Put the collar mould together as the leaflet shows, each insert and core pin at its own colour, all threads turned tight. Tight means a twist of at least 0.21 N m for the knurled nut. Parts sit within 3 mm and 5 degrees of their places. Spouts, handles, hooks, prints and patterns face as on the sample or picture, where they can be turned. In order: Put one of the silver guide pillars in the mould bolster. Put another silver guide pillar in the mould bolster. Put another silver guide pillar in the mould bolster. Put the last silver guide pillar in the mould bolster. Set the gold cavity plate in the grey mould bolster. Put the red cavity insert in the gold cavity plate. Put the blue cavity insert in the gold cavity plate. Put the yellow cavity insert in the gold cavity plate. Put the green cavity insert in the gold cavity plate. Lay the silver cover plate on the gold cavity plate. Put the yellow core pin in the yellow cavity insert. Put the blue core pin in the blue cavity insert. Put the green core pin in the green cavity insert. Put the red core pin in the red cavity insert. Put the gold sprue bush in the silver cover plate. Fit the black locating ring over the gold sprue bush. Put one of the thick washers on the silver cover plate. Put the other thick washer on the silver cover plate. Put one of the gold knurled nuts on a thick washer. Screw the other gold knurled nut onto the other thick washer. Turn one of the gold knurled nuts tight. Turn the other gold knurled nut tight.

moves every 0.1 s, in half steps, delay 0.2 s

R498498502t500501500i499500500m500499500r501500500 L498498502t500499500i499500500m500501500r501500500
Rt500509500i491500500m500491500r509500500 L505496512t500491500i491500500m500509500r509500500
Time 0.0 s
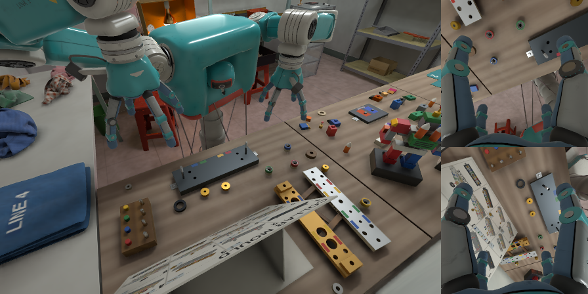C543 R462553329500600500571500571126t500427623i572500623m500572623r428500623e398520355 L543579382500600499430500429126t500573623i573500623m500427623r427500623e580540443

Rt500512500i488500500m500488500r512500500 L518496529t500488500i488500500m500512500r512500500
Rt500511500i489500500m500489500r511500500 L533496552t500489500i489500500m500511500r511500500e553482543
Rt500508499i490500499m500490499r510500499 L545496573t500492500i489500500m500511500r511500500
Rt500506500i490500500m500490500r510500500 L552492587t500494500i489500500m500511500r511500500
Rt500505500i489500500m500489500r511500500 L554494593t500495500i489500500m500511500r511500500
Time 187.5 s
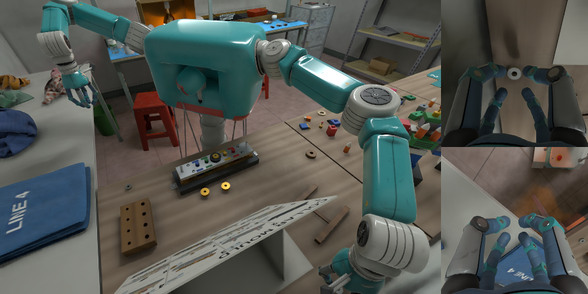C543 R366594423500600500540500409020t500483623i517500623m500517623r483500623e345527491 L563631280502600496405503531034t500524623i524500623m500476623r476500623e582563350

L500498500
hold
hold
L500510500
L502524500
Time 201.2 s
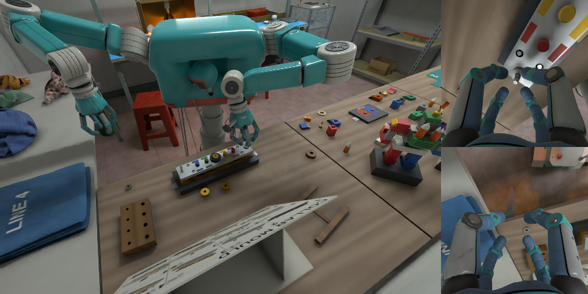C543 R398596384500600500580500440038t500474623i526500623m500526623r474500623e347525430 L519617388523596484405519477029t500521623i521500623m500479622r479500622e578552395

R536564436 L596462530507502510500
R536564436 L598466530507500510500
R534564438500498498500 L598470530507500510500
R532564444e554526432 L600472530507500510500
R527560452 L600472532508500507500
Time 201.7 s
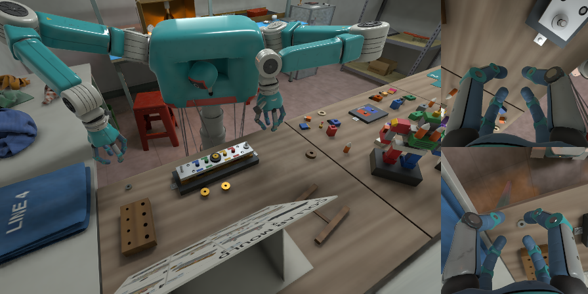C543 R407615366499600501580501441038t500474623i526500623m500526623r474500623e360525406 L543604395514599490403512479031t500522623i522500623m500478623r478500623e606543413

R516546471498500500500 L600472532508500507500
R507532488 L598472530507502510500
R502514498 L594472530507502510500
L586474527505500508500
L565480520504500506500
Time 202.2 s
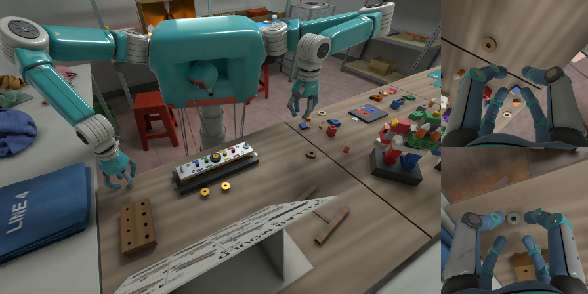C543 R413630355500600501581500441038t500474623i526500623m500526623r474500623e371533393 L570597403505600496402504481031t500522623i522500623m500478623r478500623e626537448

L543486513
L520494507
L506498502500500500500
L500498500
hold
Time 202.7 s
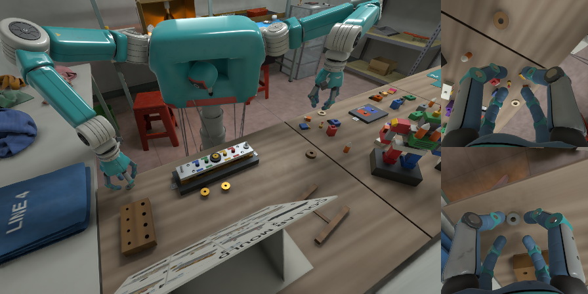C543 R414630355500600500581500441038t500474623i526500623m500526623r474500623e371533393 L585593408500600500402500481031t500522623i522500623m500478623r478500623e628533467

R500500500
R498510500
R496518502
R498522502
R500520502
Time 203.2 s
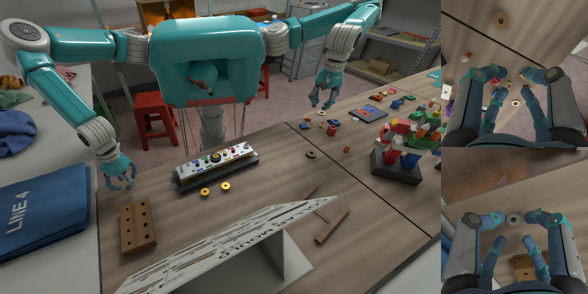C543 R413631354500600500581500441038t500474623i526500623m500526623r474500623e371534393 L586593408500600500402500481031t500522623i522500623m500478623r478500623e628533467

R500516502
R500512502
hold
R498500500
hold
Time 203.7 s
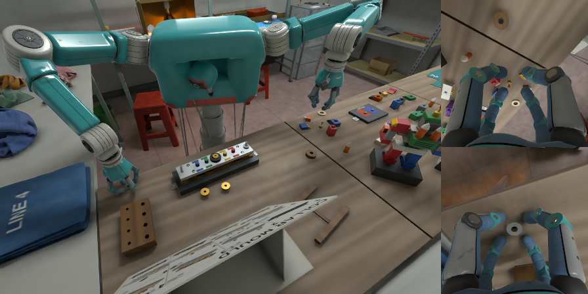C543 R413637355500600500581500441038t500474623i526500623m500526623r474500623e372537391 L585593408500600500402500481031t500522623i522500623m500478623r478500623e628533467

hold
Rt500506500i495500500m500495500r504500500
Rt500512500i488500500m500488500r511500500
Rt500513500m500488500r511500500
Rt500506500i495500500m500494500r510500500
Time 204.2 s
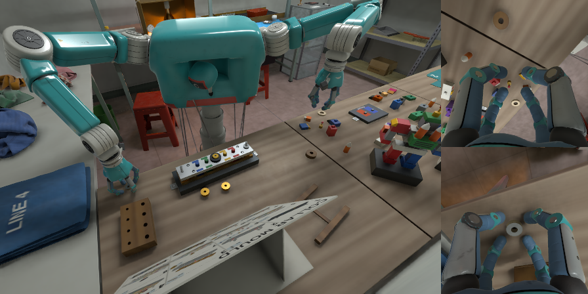C543 R413637355500600500581500441037t500475623i525500623m500525623r475500623e372537391 L586593408500600500402500481031t500522623i522500623m500478623r478500623e628533467

Rt500504500i495500500m500495500r505500500
Rt500504498i496500498m500495498r503500499
Rt500508496i489500495m500489495r508500496
Rt500512494i484500491m500483491r514500492
R500496502t500512493i484500491m500483490r515500491
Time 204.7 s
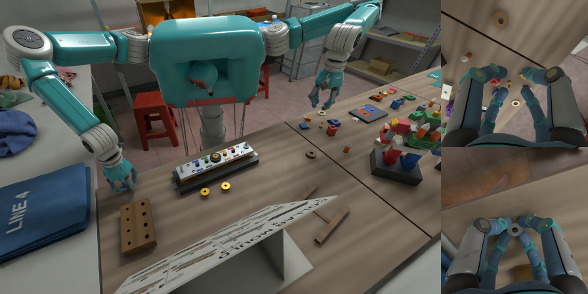C543 R413637354500600500581500441018t500485624i516500624m500516624r484500624e372537391 L586593408500600500402500481031t500522623i522500623m500478623r478500623e628534467

R504482504t500511494m500483491
R516464503r514500492
R540452505e522472495
R565446508
R579446507
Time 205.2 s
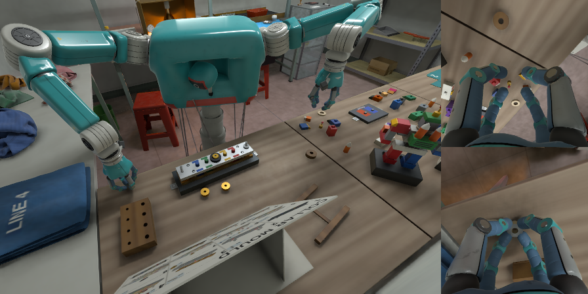C543 R415633355500600500581500441015t500487623i514500623m500515623r486500622e372535392 L585593408500600500402500481031t500522623i522500623m500478623r478500623e628534467

R585448509 L500498502
R587450508
R589452508500502500500e561472482
R589452508
R587454508
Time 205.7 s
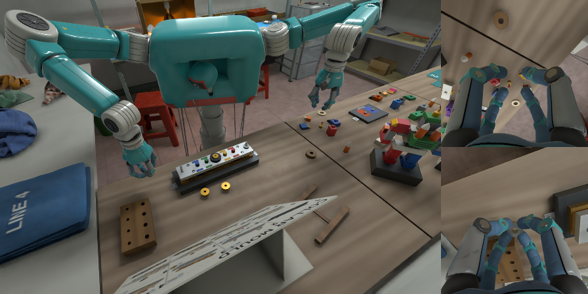C543 R436620357500600500581500441015t500487623i514500623m500515623r486500622e383528387 L585593408500600500402500481031t500522623i522500623m500478623r478500623e628533467

R583460509
R575472509
R551492507e546496491
R526506502
R508506501
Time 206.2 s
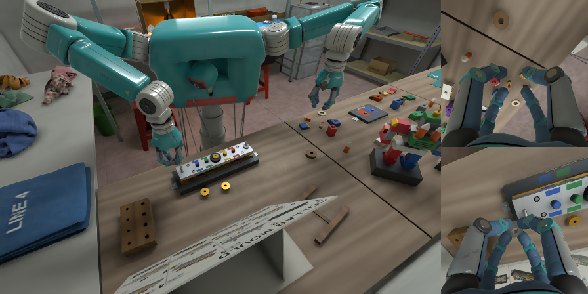C543 R457610358500600500580500441015t500487623i514500623m500515623r486500622e400523383 L586593408500600500402500481031t500522623i522500623m500478623r478500623e628533467

R502502502
hold
hold
R496504502
R494512502
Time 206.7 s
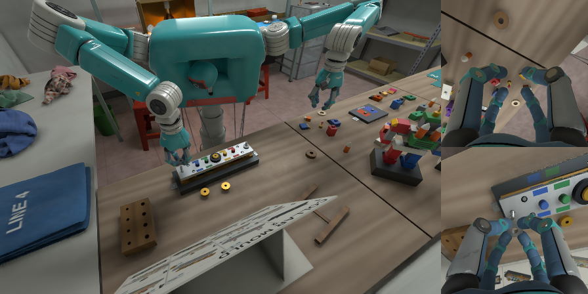C543 R463610359500600500580500441015t500487623i514500623m500515623r486500622e404523383 L586593408500600500402500481031t500522623i522500623m500478623r478500623e628533467

R494516502
R496516502
R498520502
R498522502
R498524502
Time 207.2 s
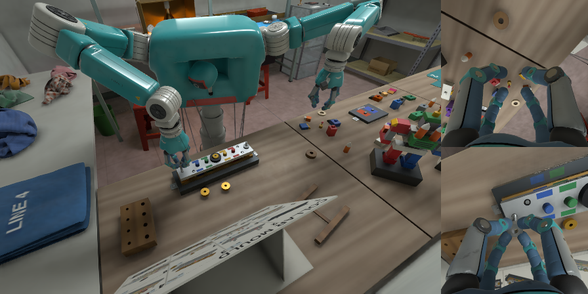C543 R462614359500600500580500441015t500487623i514500623m500515623r486500622e404525382 L586593408500600500402500481031t500522623i522500623m500478623r478500623e628533467

R500524502
R500520502
R500514500
hold
R500500502
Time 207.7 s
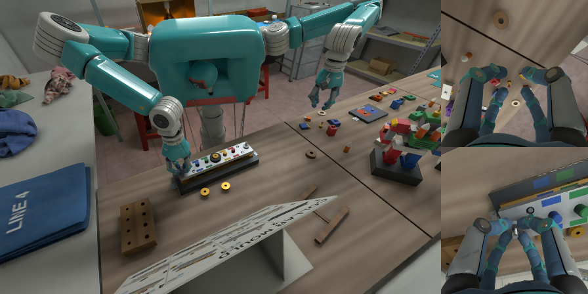C543 R462621359500600500581500441015t500487623i514500623m500515623r486500622e405529380 L586593408500600500402500481031t500522623i522500623m500478623r478500623e628533467

hold
hold
Rt500506497i492500496m500491496r507500497
Rt500499500i499500500m500499500r501500500
Rt500498500i501500500m500501500r499500500
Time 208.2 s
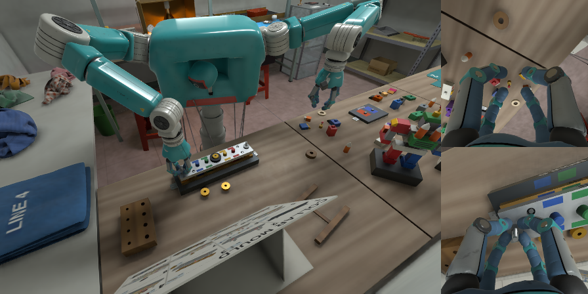C543 R462622359500600500580500441015t500487623i514500623m500515623r486500622e405529380 L586593408500600500402500481031t500522623i522500623m500478623r478500623e628533467

Rt500497500i503500500m500503500r498500500
Rt500497500i504500500m500504500r496500500
Rt500491500i508500500m500509500r491500500
Rt500489500i510500500m500511500r489500500
Rt500489500i511500500m500511500r488500500
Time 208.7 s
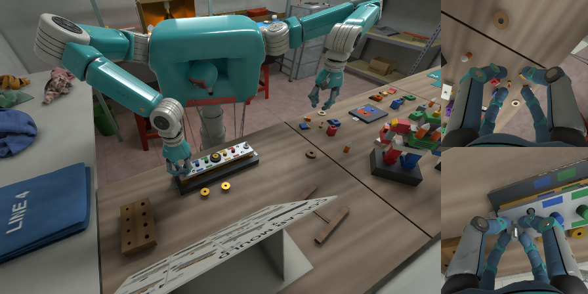C543 R462622359500600500580500441019t500484623i517500623m500517623r484500623e405529380 L586593408500600500402500481031t500522623i522500623m500478623r478500623e628533467

Rt500492500i509500500m500509500r495500500
Rt500494501m500506501r500500501
R500488502t500499500i499500500m500499500r502500500
R500468500502498502500t500507499i490500498m500491498r508500498
R517452489504490502500t500512497i483500495m500483495r514500495e510482505
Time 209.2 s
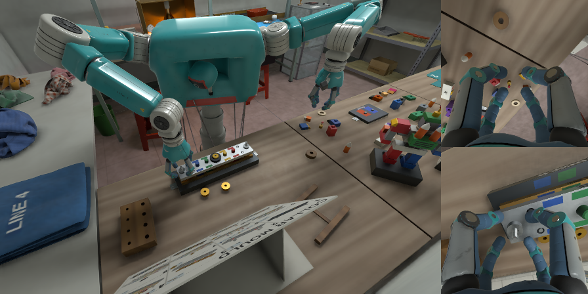C543 R462622359500600500580500441042t500472622i528500622m500528622r472500622e405529380 L586593408500600500402500481031t500522623i522500623m500478623r478500623e628533467

R542446471506482502500t500512496i484500494m500484494r514500494
R565466458508478501500t500498501i502500501m500503501r498500501
R577500449508476501500t500494503i510500504m500509504r491500504
R569538457508474503500i511500505
R546566473508476503500r494500502
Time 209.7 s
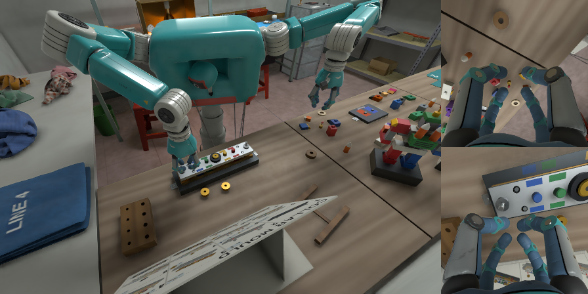C543 R470612353499600505587503450020t500482620i514500618m500515618r485500619e412529379 L586593408500600500402500481031t500522623i522500623m500478623r478500623e628533467

R523570486506482502500e548560495
R508556493502490500500t500499500
R502532498
R500512500
hold
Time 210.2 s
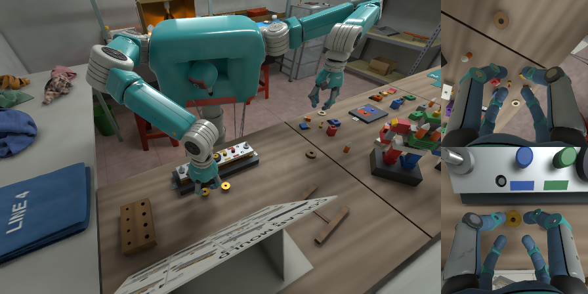C543 R481627346495599511594509468036t500475623i525500623m500524623r475500623e428546377 L586593408500600500402500481031t500522623i522500623m500478623r478500623e628533467

hold
R498508500498500502500
R498518496
R498522498498498500500
R498522500
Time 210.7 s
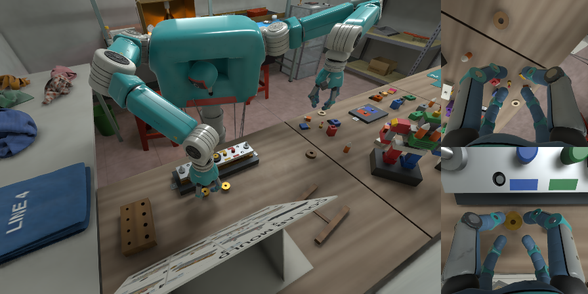C543 R481630346494599511594509468036t500475623i525500623m500524623r475500623e429548377 L586593408500600500402500481031t500522623i522500623m500478623r478500623e628533467

R498518502
R500512500
hold
R500500502
hold
